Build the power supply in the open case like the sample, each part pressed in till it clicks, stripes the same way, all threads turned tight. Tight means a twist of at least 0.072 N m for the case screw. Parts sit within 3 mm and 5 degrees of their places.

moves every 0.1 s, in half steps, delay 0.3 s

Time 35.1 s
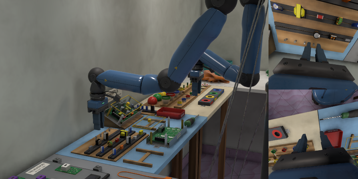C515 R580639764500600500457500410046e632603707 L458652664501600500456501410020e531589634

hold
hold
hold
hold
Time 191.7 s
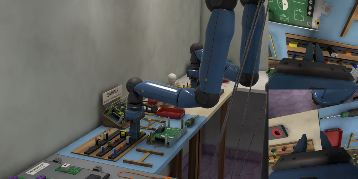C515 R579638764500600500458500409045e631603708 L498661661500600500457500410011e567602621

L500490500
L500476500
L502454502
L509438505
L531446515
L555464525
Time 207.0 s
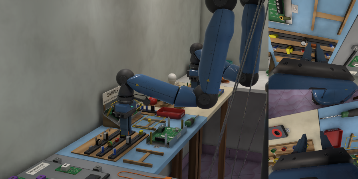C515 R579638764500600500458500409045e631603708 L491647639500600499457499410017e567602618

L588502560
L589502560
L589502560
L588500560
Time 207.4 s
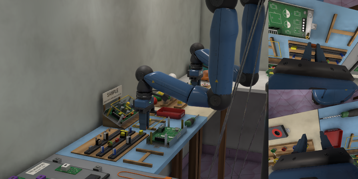C515 R579638764500600500458500409045e631603708 L510646652499600499457499410017e579603614

L586502560
L579508555
L560530540502498498500
L539552526
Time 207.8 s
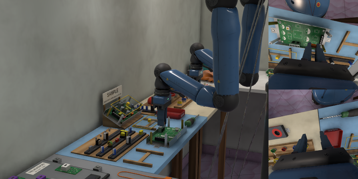C515 R579638764500600500458500409045e631603708 L530646666499600499457499409017e583602608

L518550513
L505536505
L500518502
hold
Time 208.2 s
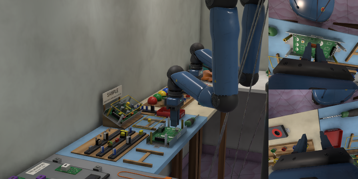C515 R579638764500600500458500409045e631603708 L543653675500600500458499409017e581602605

hold
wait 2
L500500500
hold
hold
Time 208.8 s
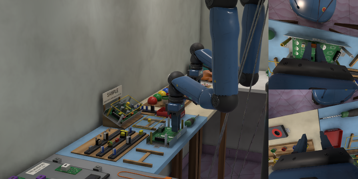C515 R579638764500600500458500409045e631603708 L544658676500600500458500409017e581602605

hold
L502508500
L502514500
L502514500
L500512500
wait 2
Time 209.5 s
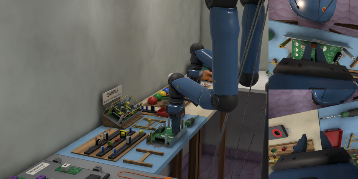C515 R579638764500600500458500409045e631603708 L544660676500600500458500409017e582602605

hold
L500506498
L500502498
L500498498
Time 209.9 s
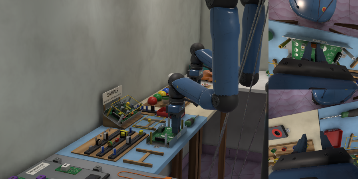C515 R579638764500600500458500409045e631603708 L544660676500600500458500409017e581602605

L500494498
hold
hold
hold
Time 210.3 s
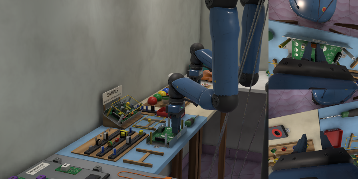C515 R579638764500600500458500409045e631603708 L544659675500600500458500409017e582602605

L500504500
L500508500
L502510500
L502510500
L502510500
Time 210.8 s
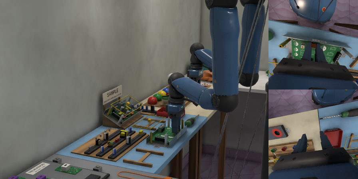C515 R579638764500600500458500409045e631603708 L544659675500600500458500409017e582602605

hold
hold
L500510498
L502514498
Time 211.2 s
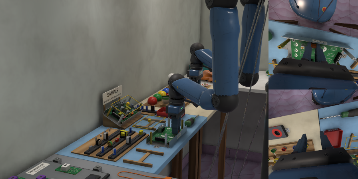C515 R579638764500600500458500409045e631603708 L544660675500600500458500409017e582602605

L502516498
L502516498
hold
hold
L500512500
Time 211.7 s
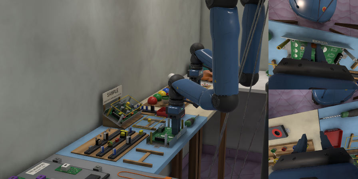C515 R579638764500600500458500409045e631603708 L544661675500600500458500409017e582602605

L500508500
L500504500
L500500500500500500510
L500500500500500500505
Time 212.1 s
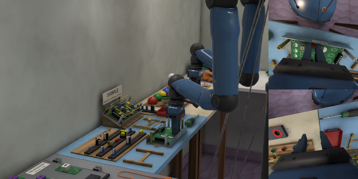C515 R579638764500600500458500409045e631603708 L544661675500600500458500409017e581602605

hold
hold
hold
hold
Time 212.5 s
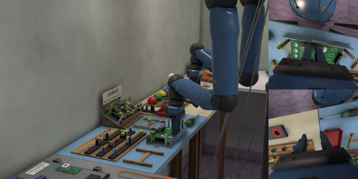C515 R579638764500600500458500409045e631603708 L544661675500600500458500409023e581602605

L500486500
L500472500
L500458500
L496450499
L485458493
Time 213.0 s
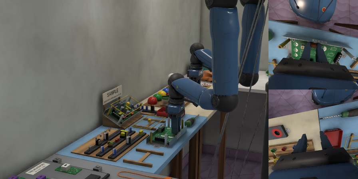C515 R579638764500600500458500409045e631603708 L544659675500600500458500409022e582602605

L469474485500500500512
L449488474
L431496465
L418498457498502500500
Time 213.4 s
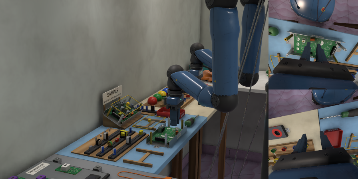C515 R579638764500600500458500409045e631603708 L542650674500600500458500409022e581602606

L409498455
L405500454
L404500452
L404500452
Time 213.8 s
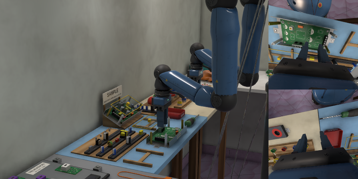C515 R579638764500600500458500409045e631603708 L526648666500600500457500410034e581602609

L405498454
L405498454
L405498454
L402500452
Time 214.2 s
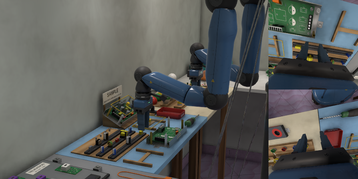C515 R579638764500600500458500409045e631603708 L505648655501600500457500410034e574603616

L402498452
L405498454500502500500
L407498453
L409498455
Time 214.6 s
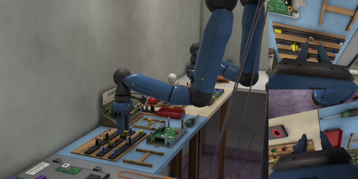C515 R579638764500600500458500409045e631603708 L483648645500600500457500410034e560601621

L416500460
L433512467
L453526476
L476532488
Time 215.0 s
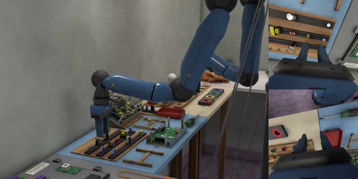C515 R579638764500600500458500409045e631603708 L463648634501600500457501410034e543596621

L491528497
L500516500
hold
hold
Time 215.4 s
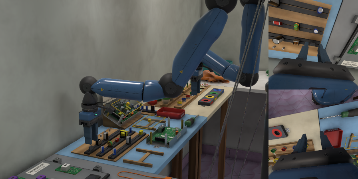C515 R579638764500600500458500409045e631603708 L454654630501600500457501410034e533592621

hold
hold
L500512500
L500522502
L500524502
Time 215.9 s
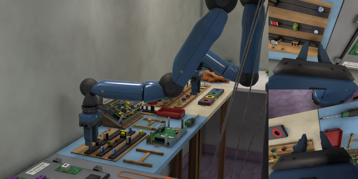C515 R579638764500600500458500409045e631603708 L454655630500600500457500410034e533592621

L500524500
hold
L500504500
L500500500
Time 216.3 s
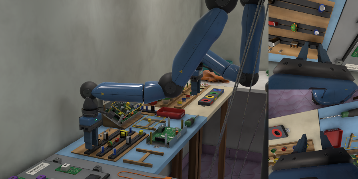C515 R579638764500600500458500409045e631603708 L454659630501600500456500410034e533592621

L500500500500500500466
hold
hold
hold
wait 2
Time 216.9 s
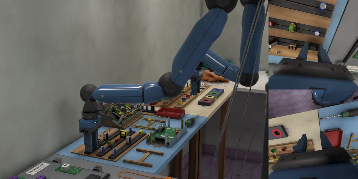C515 R579638764500600500458500409045e631603708 L454661630500600500457500410034e532592621

hold
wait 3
L500486500
L502470500
L504448501
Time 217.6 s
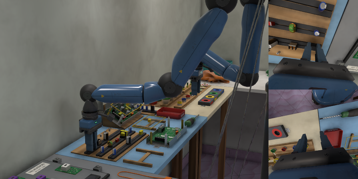C515 R579638764500600500458500409045e631603708 L454661630500600500457500410019e532592621

L512436508
L536448522500500500500
L563470536
L579488547
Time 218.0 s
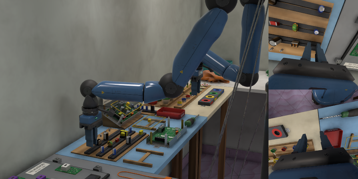C515 R579638764500600500458500409045e631603708 L454654630500600500457500410019e534592621

L586498552
L588500554
L591502555
L591502555
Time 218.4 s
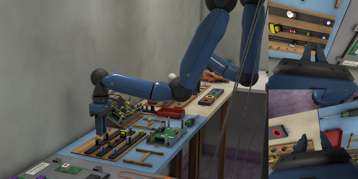C515 R579638764500600500458500409045e631603708 L466646638500600500456500410019e544597622

L588502554500498498500
L588502554
L588500554
L588500554
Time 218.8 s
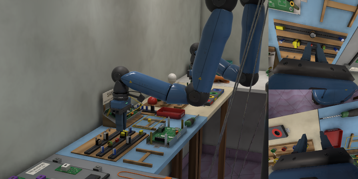C515 R579638764500600500458500409045e631603708 L486646650500600500457500410019e560601622

L588502554
L584504552
L577508548
L559530536
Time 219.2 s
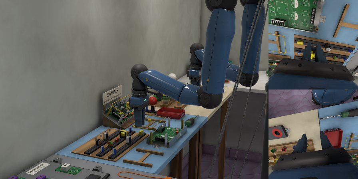C515 R579638764500600500458500409045e631603708 L506647662500600499457499410019e571603619

L537552524502498500500
L516550511
L505534503
L500518500
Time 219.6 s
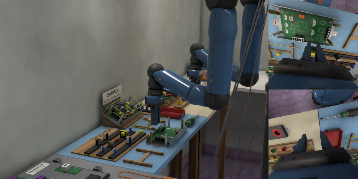C515 R579638764500600500458500409045e631603708 L522650672500600499457499410019e576603615

hold
hold
hold
hold
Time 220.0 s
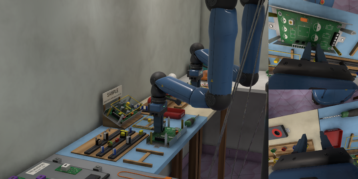C515 R579638764500600500458500409045e631603708 L524658674500600500458500409019e577603614

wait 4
L500506500
L498514500
L498514500
L500510500
L500506500
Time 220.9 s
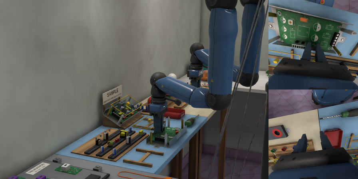C515 R579638764500600500458500409045e631603708 L524658674500600500458500409019e577603614

hold
hold
L500506500
L500510498
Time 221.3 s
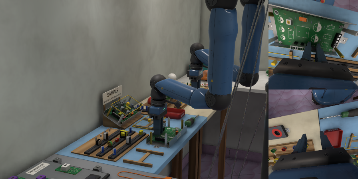C515 R579638764500600500458500409045e631603708 L524661674500600500458500409019e577603614

L500514498
L500518498
hold
L500516500
L500512500
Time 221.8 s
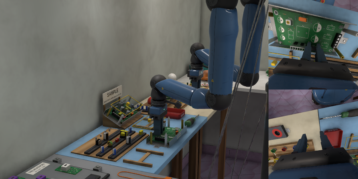C515 R579638764500600500458500409045e631603708 L524661674500600500458500409019e577603614

L500506500
L500502500
L500496500
hold
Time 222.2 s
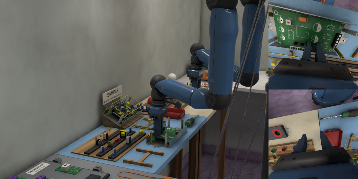C515 R579638764500600500458500409045e631603708 L524661674500600500458500409019e577603614

L500496500500502500500
hold
L500496500500500500500
hold
L500498500
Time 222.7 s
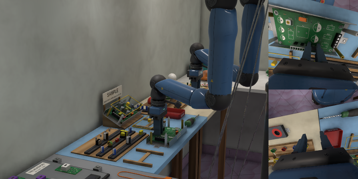C515 R579638764500600500458500409045e631603708 L524661674501600500458500409019e577603614

L500500500500500500510
L500500500500500500505
hold
hold
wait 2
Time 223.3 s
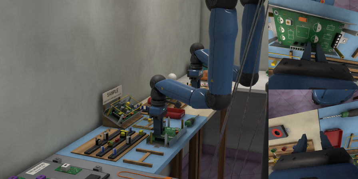C515 R579638764500600500458500409045e631603708 L524661674501600500458500409019e577603614

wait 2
L500488500
L500474500
L500458500
L498450498
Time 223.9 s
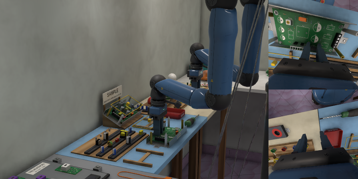C515 R579638764500600500458500409045e631603708 L524661674501600500458500409024e577603614

L487458494
L474472488500500500510
L454484480
L436494472
